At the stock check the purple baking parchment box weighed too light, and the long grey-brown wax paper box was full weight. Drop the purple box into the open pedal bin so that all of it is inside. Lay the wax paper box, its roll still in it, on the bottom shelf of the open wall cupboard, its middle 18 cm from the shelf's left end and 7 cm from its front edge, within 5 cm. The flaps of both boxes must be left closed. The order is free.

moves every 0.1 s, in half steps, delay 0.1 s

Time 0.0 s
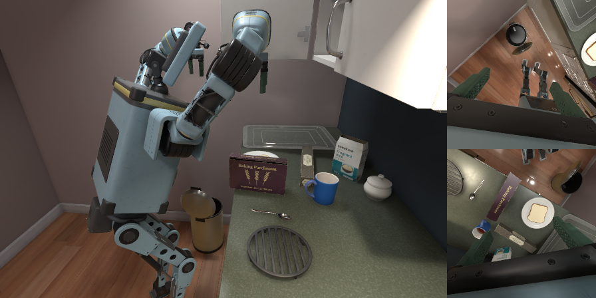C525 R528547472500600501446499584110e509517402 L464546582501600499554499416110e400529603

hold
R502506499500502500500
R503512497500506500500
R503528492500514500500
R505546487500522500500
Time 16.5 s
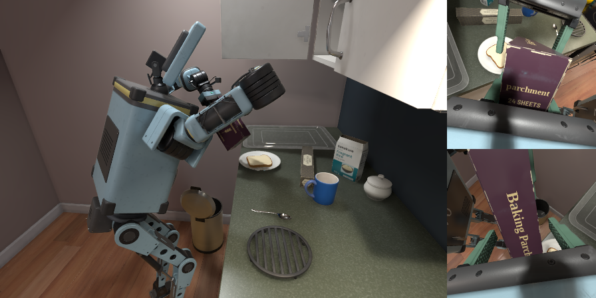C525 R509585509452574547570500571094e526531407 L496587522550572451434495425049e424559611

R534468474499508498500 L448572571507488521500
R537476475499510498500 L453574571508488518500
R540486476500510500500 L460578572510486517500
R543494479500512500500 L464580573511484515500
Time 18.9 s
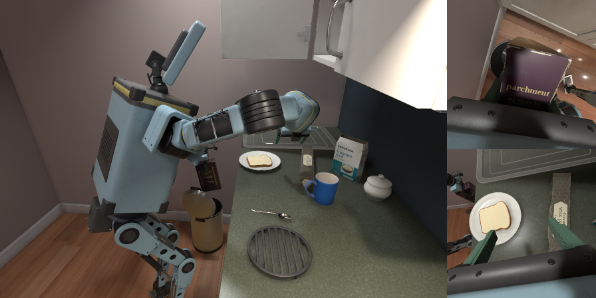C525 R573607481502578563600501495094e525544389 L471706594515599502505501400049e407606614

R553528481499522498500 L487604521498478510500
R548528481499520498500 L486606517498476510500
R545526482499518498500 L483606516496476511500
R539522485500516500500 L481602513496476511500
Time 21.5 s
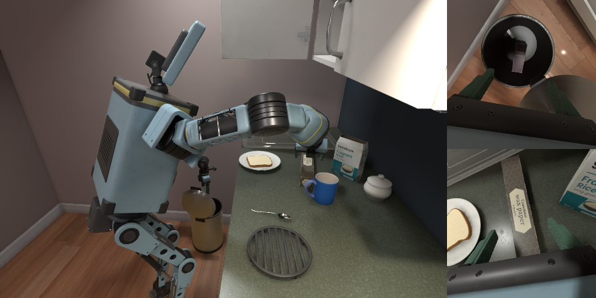C525 R591624475519579558595500469089e531549395 L464742601500600500538500408096e416625602

R503556512500502500497 L498420501
R502548510 L498422501
R502540510500500500497 L498434501
R503528507 L502452499
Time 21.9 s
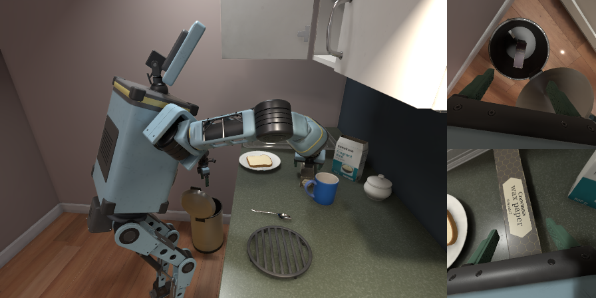C525 R591635477519579558595500468083e534554399 L464725601500600500538500408096e410615610

R502518504500500500497 L502470499
L500486500
R498500501502500499497
R500500500
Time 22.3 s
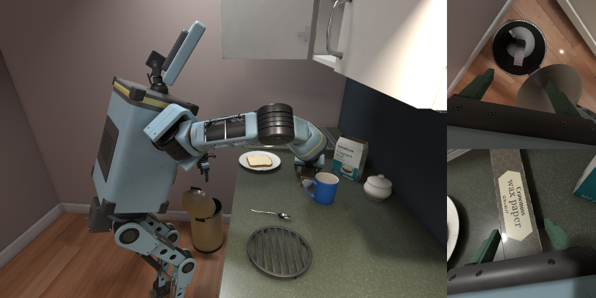C525 R592639478519579558595500469077e535555399 L464720600500600500538500408096e409612611

R500500500500500500497 L500500500
R500500500
R500500500500500500494
hold
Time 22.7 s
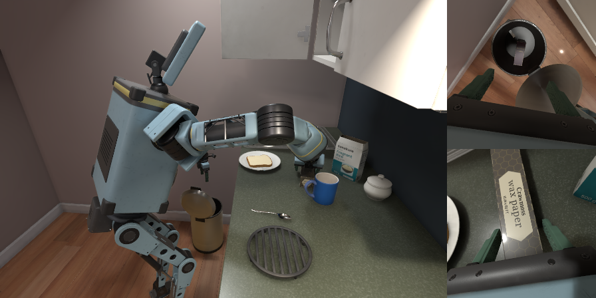C525 R592639478519579559595500469068e535555399 L464720600500600500538500408096e409612611

R500500500500500500494
hold
R500500500500500500494
hold
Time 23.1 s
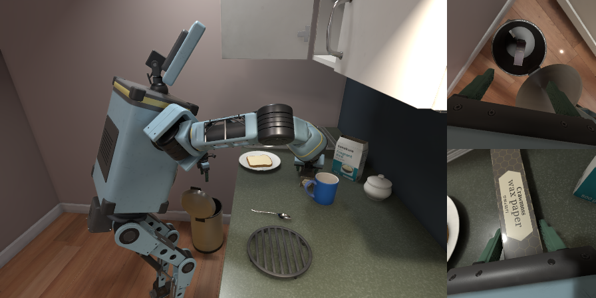C525 R592639478519579559595500469056e535555399 L464720601500600500538500408096e409612611

R500500500500500500494
hold
R500500500500500500494
hold
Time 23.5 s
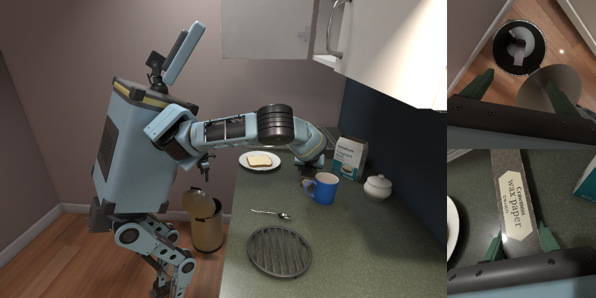C525 R592639478519579559595500469050e535555399 L464720601500600500538500408096e409612611

hold
hold
R500490500 L503494501
R501472502e495480498 L506476504501500497500e491486495
R502448504501500497500e491460500 L509454505e484474488
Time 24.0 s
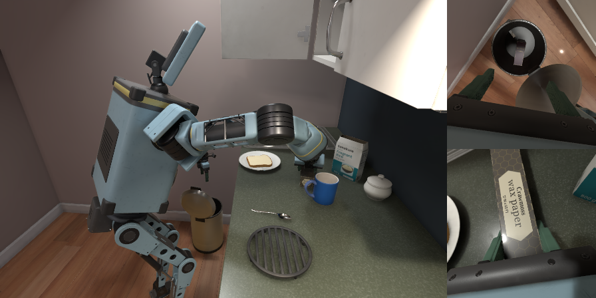C525 R592637478519579558595500469050e535554399 L464718601501600500538500408096e408611611

R502436504503500497500e489450500 L507442506501500497500e481466482
R499448498e490454502 L500450500e482468479
R499458498e491460504 L497460497e488470477
R499478498e493472510 L493478494499500503500e493478470
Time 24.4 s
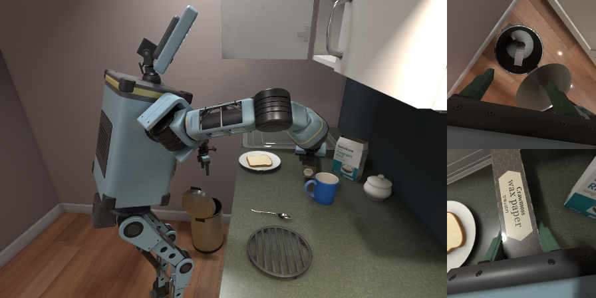C525 R592624478520578559595499469050e532543400 L465706602502600501538500408096e405604607

R497504499499500503500 L490500491e496498476
R497514499 L490510493499500503500e495508489
hold
hold
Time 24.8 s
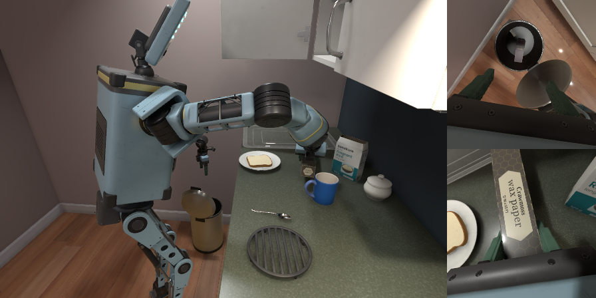C525 R592626478519579558595500469050e533543401 L464707600500600500538500408096e404604604

hold
R496488500
R489476500500502500500
R479452503
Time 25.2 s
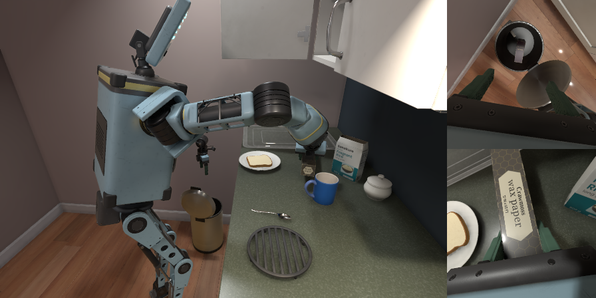C525 R591623478519579558595500468050e532540401 L464706601500600500538500408096e404604604

R469434503501504502500
R461416502499506503500
R457406502497508503500
R453400503496508502500
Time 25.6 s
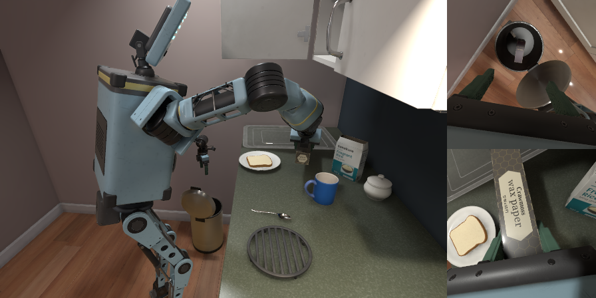C525 R583607479521580557593501464050e525526399 L464706601500600500538500408096e404604604

R451400504498510501500
R452400501499512503500
R452402500499514503500e441436489
R452404500497514503500e445452480
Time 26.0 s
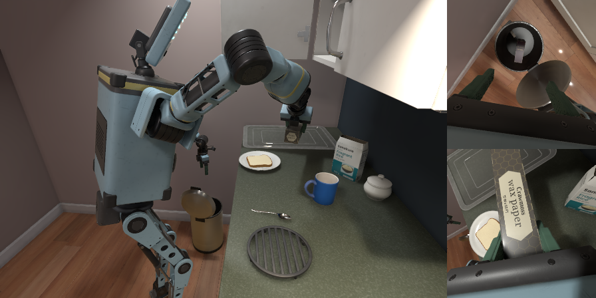C525 R573585480524581554590502456050e513510398 L464706600500600500538500408096e404604604

R450404500498516501500e448466472
R451400498498518501500e451472469
R450404496498518501500e456480469
R451402498500518500500e463486470
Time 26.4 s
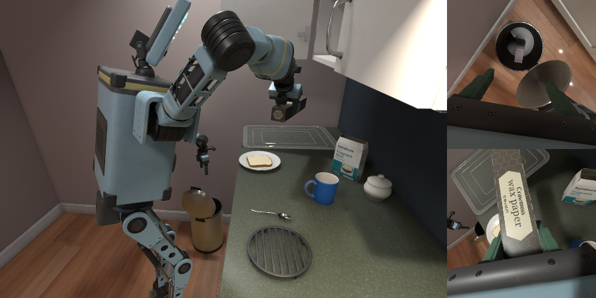C525 R562565480530582549583502445050e502503392 L464706601500600500538500408096e404604604

R448406497498520501500e471494474
R450402496500522500500e475496478
R451404498499524498500e481496487
R453402499501524497500e485494496
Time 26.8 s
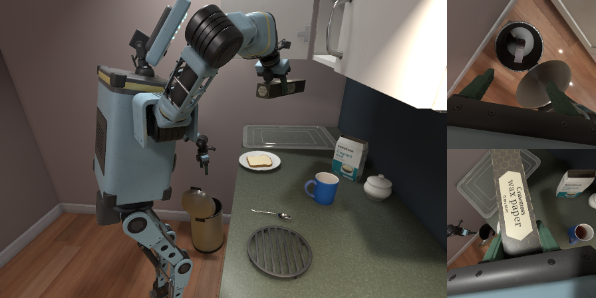C525 R552544479537583542573501432050e496501388 L464706600500600500538500408096e404604604

R457400502501524497500e490490507
R463400510503526497500e496486521
R471400517502526495500e499482533
R480410524504522494500e506482543
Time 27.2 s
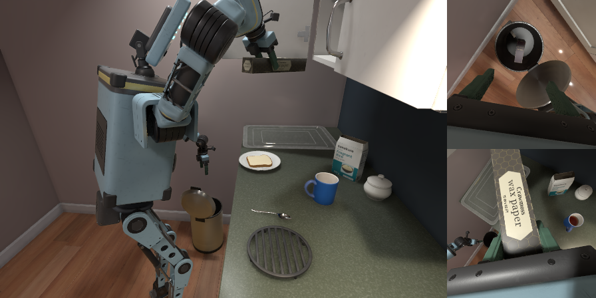C525 R544523481547581534559500419050e494498392 L464706600500600500538500408096e404604604

R492424527503516492500e508484542
R500448524504510494500e509488535
R503470516503506497500e506494524
R503486507e503498512
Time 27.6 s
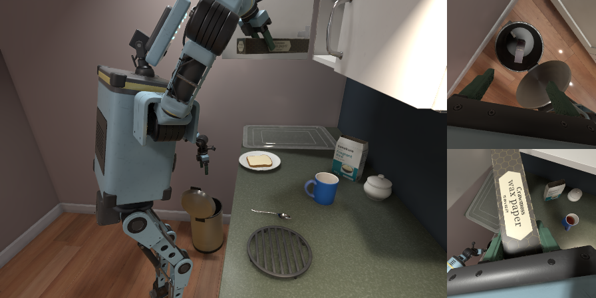C525 R543511485552579531551500414050e496496399 L464706601500600500538500408096e404604604

hold
R500498500501500497500
hold
hold
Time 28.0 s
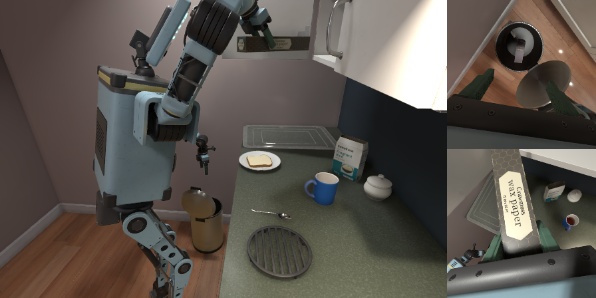C525 R543510486553579531551500414050e496496400 L464706601500600500538500408096e404604604

R510500498
R525500498e521512504
R550502495e538522507
R573504492e537522510
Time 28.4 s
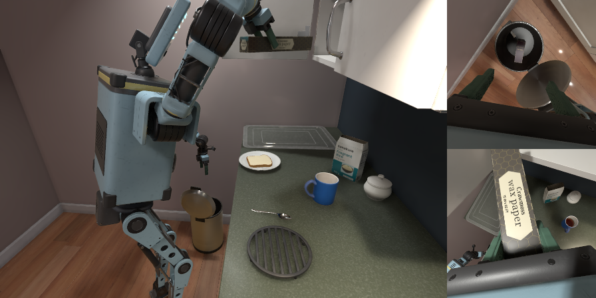C525 R549511485553579531551500414050e500498400 L464706601500600500538500408096e404604604

R586504491e532518512
R587504490
R587504490
R588506492
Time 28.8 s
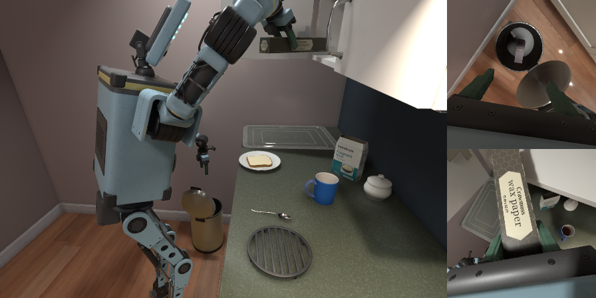C525 R568512482553579531551500414050e507502403 L464706601500600500538500408096e404604604

R588504492
R588504492
R577506492502500499500
R561510495
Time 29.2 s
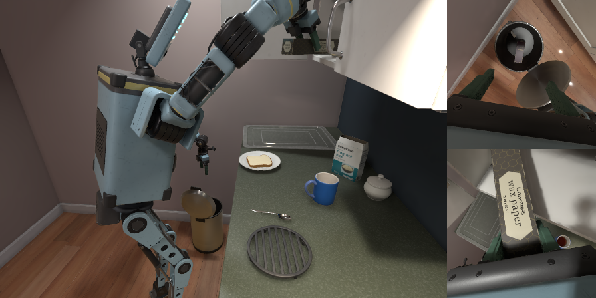C525 R586514480553579531551500414050e513505410 L464706601500600500538500408096e404604604

R538514496
R521516497
R508512499
R504510498500500500530
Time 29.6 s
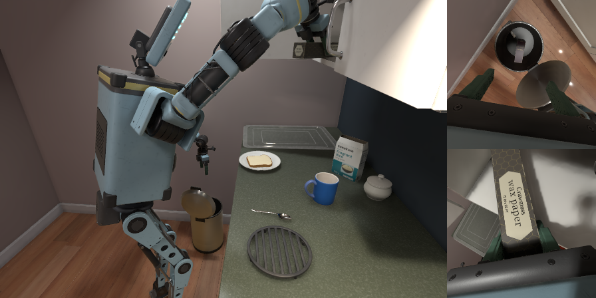C525 R592517479554578532551500414050e515507411 L464706601500600500538500408096e404604604

hold
hold
hold
hold
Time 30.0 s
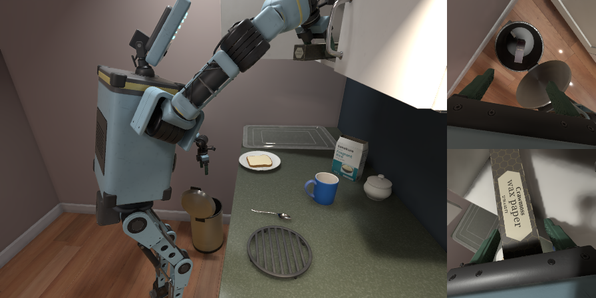C525 R592518479553579531551500414080e515507411 L464706601500600500538500408096e404604604

hold
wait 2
R494478496502504495500
R484452494504510489500e483486492
R472430495505514482500e474476492
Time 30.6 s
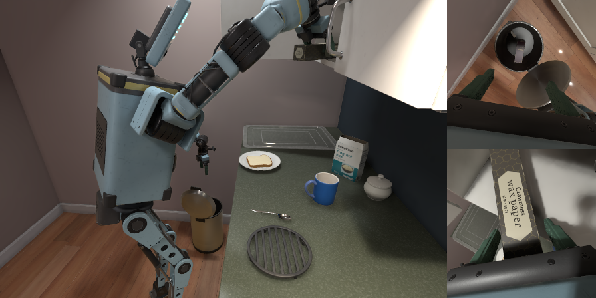C525 R591515479556577531549500413080e513505410 L464706600500600500538500408096e404604604

R462430504506518480500e469472494
R445452520506518480500e473478488
R429484533505518482500e478486486
R421498539505518482500e484490489
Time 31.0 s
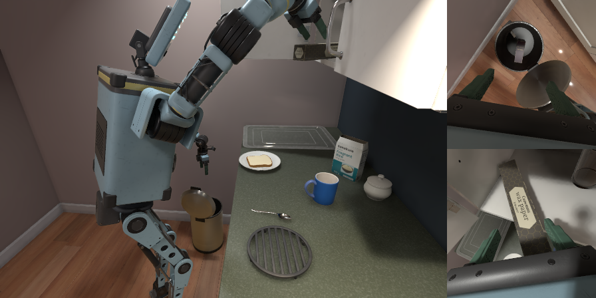C525 R582503481570567526537497407080e508501408 L464706601500600500538500408096e404604604

R419508538507518482500e492494497
R432524530509518481500e498500495
R454546516507518482500e499502492
R489552494506516484500e502506486
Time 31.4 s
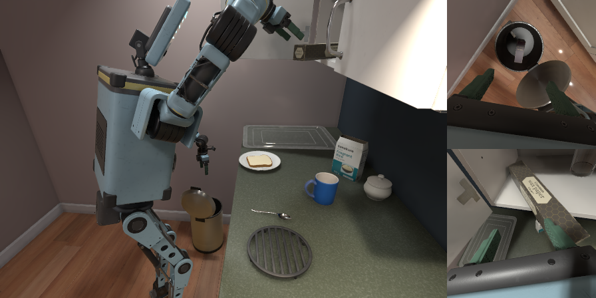C525 R566506489581555519524498403080e506500407 L464706600500600500538500408096e404604604

R514546478505512487500e507512477
R531530462504510489500e509518470
R537512451e508522464
R537502446502504495500e506524460
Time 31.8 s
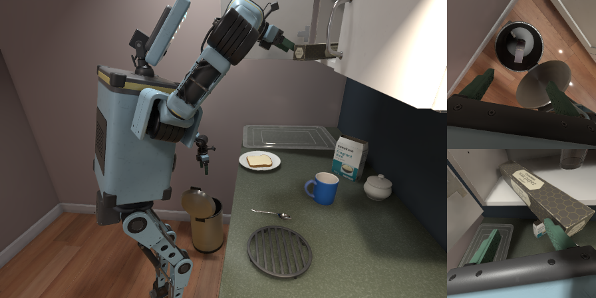C525 R569515483588546513515499401080e508504401 L464706600500600500538500408096e404604604

R537498446502504495500e505522463
R537500451501504497500e507522466
R539498454501504497500e507522471
R542500455501504497500
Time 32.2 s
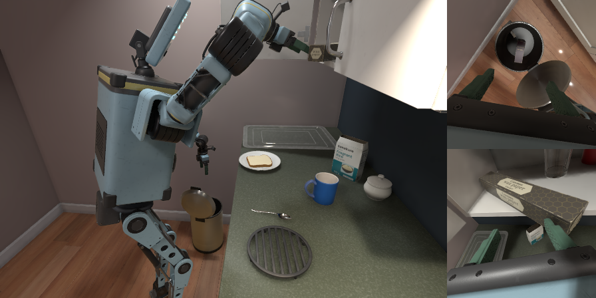C525 R577514472589544511513500401080e509508393 L464706601500600500538500408096e404604604

R540502458
R540498463
R541500464
R542500466
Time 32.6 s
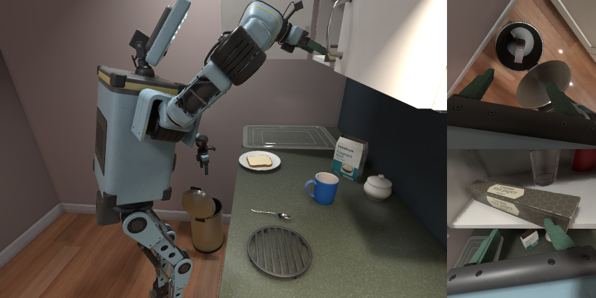C525 R585514463590543510511500401080e510513388 L464706601500600500538500408096e404604604

R539500470
R530500478
R518500486499500498500
hold
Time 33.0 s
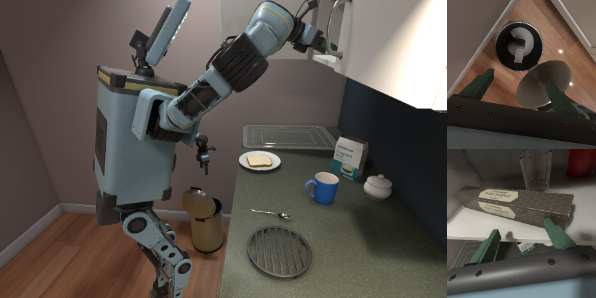C525 R593515457590543510511500401080e511515387 L464706601500600500538500408096e404604604

hold
hold
hold
R486496502
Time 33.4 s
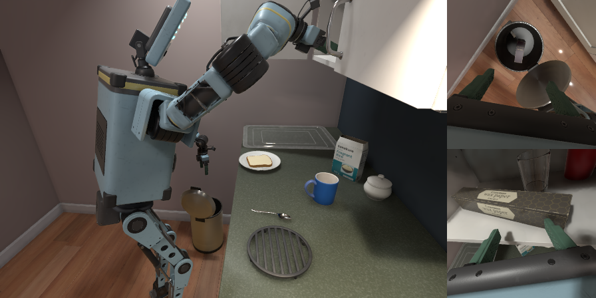C525 R593515457590542510511499401080e511515386 L464706601500600500538500408096e404604604

R469492503
R442486506
R418482508
R406478511
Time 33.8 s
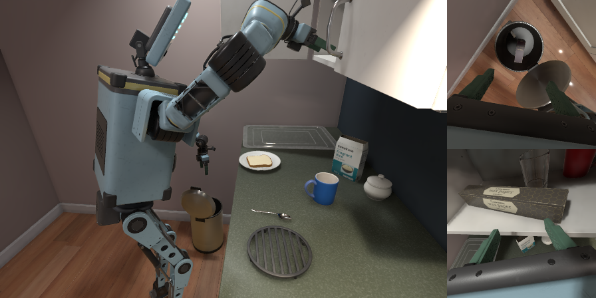C525 R581512459590542510512500401080e507513384 L464706601500600500538500408096e404604604

R408480510
R432486508
R459492505
R481498502
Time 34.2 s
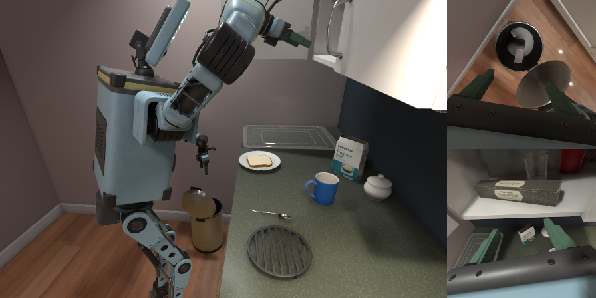C525 R566508461590542510512500401080e502509384 L464706601500600500538500408096e404604604

hold
hold
hold
hold
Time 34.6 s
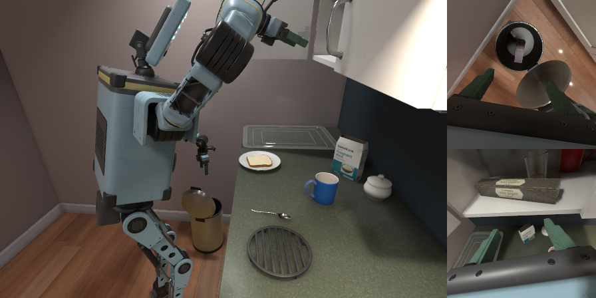C525 R566508461590542510512500401080e502509384 L464706600500600500538500408096e404604604

hold
hold
hold
hold
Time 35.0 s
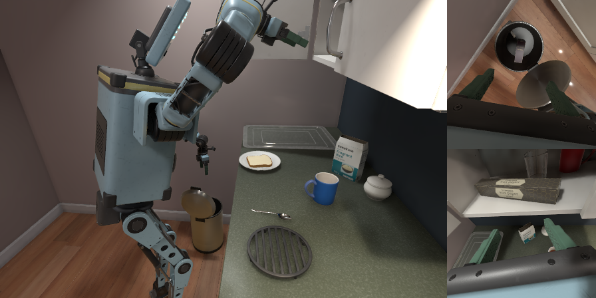C525 R566508461590542510512500401080e502509384 L464706601500600500538500408096e404604604

hold
hold
hold
hold
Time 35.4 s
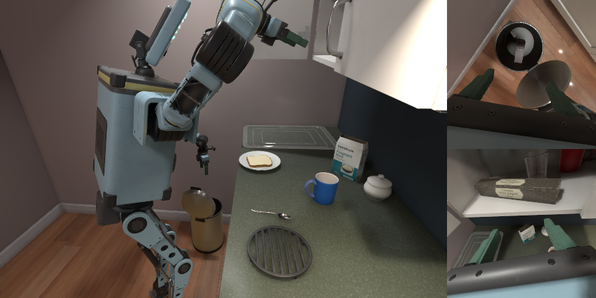C525 R566508461590542510512500401080e502509384 L464706601500600500538500408096e404604604

done
